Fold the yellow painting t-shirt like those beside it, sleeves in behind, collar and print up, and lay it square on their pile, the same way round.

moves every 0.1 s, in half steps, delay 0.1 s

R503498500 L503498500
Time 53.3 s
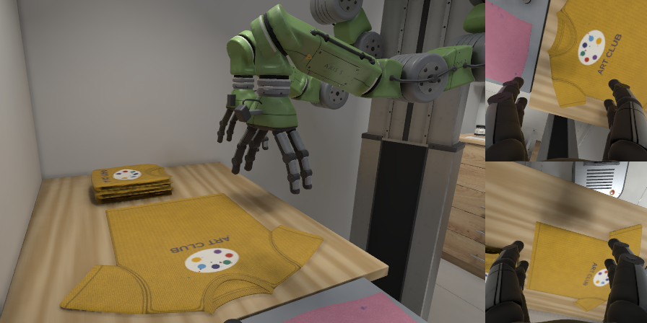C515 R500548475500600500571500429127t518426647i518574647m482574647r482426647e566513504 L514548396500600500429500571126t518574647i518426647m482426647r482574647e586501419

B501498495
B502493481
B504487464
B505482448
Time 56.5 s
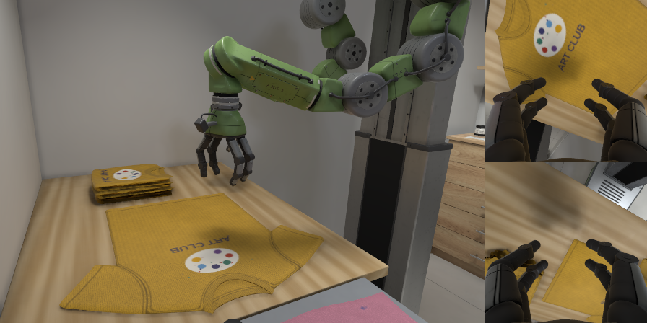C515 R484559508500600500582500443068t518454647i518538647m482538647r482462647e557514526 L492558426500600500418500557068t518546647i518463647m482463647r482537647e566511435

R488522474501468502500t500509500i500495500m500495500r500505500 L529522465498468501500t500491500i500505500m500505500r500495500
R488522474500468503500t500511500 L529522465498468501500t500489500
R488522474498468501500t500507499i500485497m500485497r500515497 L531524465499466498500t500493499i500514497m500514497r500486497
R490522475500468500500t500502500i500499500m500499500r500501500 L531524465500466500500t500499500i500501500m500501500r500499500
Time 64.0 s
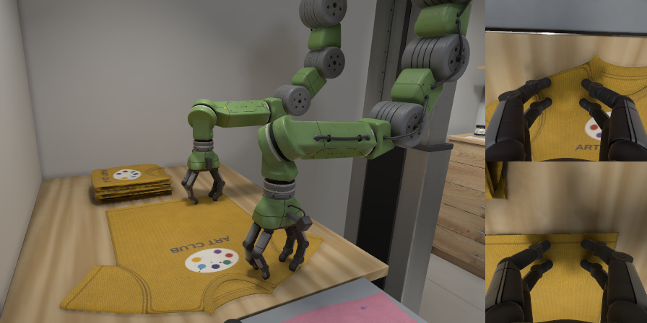C515 R471594482500600500588500547043t518471647i518529647m482530647r482470646e540521516 L519594392500600500411500454042t518529647i518471647m482470647r482529647e586526429

Rt500505500i500495500m500495500r500504500 Lt500495500i500505500m500506500r500494500
R502508503t500505500i500495500m500495500r500504500 L503502500t500495500i500505500m500506500r500494500
Rt500505500i500495500m500495500r500504500 Lt500495500i500505500r500494500
R504506502t500505500i500495500m500495500r500504500 L503504500t500495500i500505500m500506500r500494500
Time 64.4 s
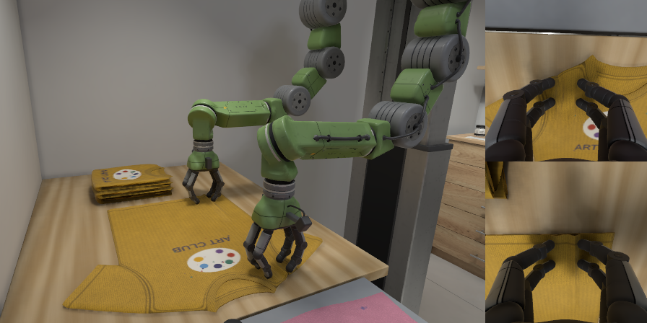C515 R471594482499600500588500547032t518477647i518524647m482525647r482475646e540521517 L519594392500600500411500454030t518523647i518477646m482476647r482523647e586526429

Rt500505500i500495500m500495500r500504500 Lt500495500i500505500m500505500r500494500
Rt500505500i500495500m500495500r500504500 L501504502t500495500i500505500m500505500r500494500
R504508502t500505500i500496500m500495500r500504500 Lt500495500i500505500m500505500r500494500
Rt500505500i500496500m500496500r500504500 Lt500495500i500505500m500505500r500494500
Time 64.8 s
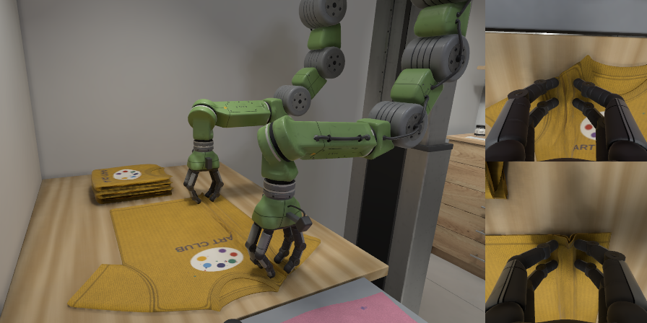C515 R471594482499600500588501547021t518482647i518519646m482520646r482479646e540521517 L518594392500600499411500454019t518517647i518482647m482481647r482517647e586526429

R504508502t500505500i500496500m500496500r500504500 Lt500495500i500505500m500505500r500494500
Rt500505500i500496500m500496500r500504500 L504506502t500495500i500505500m500505500r500494500
Rt500505500i500496501m500496501r500504501 Lt500495500i500505500m500505500r500494500
R504510502t500505500i500496501m500496501r500504501 Lt500495500i500505500m500505500r500494500
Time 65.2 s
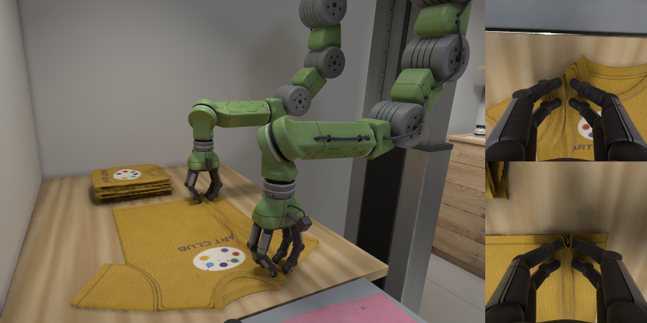C515 R471594482499600500588501547013t518487647i518515646m482516646r482483646e540521517 L518594392500600499411499454009t518512647i518486647m482486647r482512647e586526429

Rt500505500i500496500m500496500r500504500 Lt500495500i500506500m500505500r500494500
Rt500505500i500495500m500495500r500505500 L503504500t500494500i500506500m500506500r500494500
R504508502t500506500i500495500m500495500r500505500 Lt500493499i500507499m500507499r500498499
Rt500501499i500495500m500495500r500505500 Lt500497499i500508499m500508499
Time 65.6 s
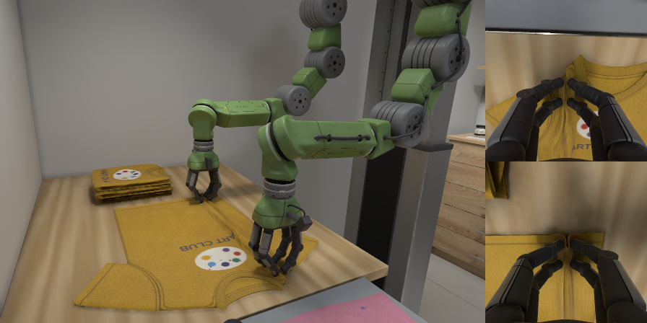C515 R471594482499600500588501547004t518492647i518512647m482512647r482488647e540521517 L518594392500600499411499454003t518508648i518489648m482488648r482509648e586526429

Ri500499499m500495500r500505500 Lt500491496i500513495m500512495r500487495
Rt500500499m500494500r500506500 Lt500478488i500531482m500529484r500469483
Rm500494499r500506499 Lt500467479i500543468m500541470r500456469
Rt500507497i500490496m500490495r500510495 Lt500465475i500546462m500545464r500453462
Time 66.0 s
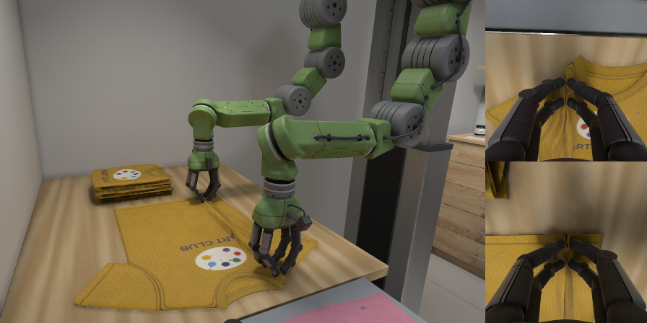C515 R471594482499600500588501547005t518491647i518512647m482509648r482490648e540521517 L518594392500600499411500454001t518508648i518491648m482490648r482508648e586526429

Rt500519490i500472486m500473484r500527484 Li500546463r500454463
R505508504t500529481i500459472m500460470r500541470 L504504502m500545465
Rt500531479i500457468m500457466r500544466 Lt500466476
Ri500457468
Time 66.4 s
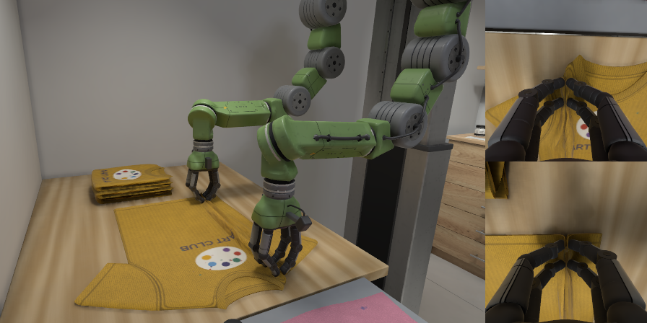C515 R471594482499600499588501547001t518493646i518510646m482508646r482491646e540521517 L518594392500600499411500453000t519507647i518491648m482491647r482508647e586526429

Rm500458467
hold
hold
R504508502 L504506502
hold
Rr500543467
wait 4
R505506504
hold
L504504502
R504508502
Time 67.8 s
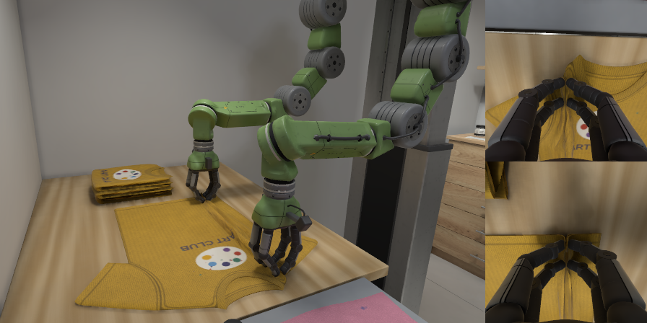C515 R471594482499600500588501547001t518493646i518510646m482508646r482492646e540521517 L518594392500600499411500453000t519507647i518491648m482491647r482508647e587526429

hold
hold
L501506502
hold
hold
R504506502
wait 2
R505498504 L503498500
R504490505500502497500 L503490500503500500500
R500482503 L502482499
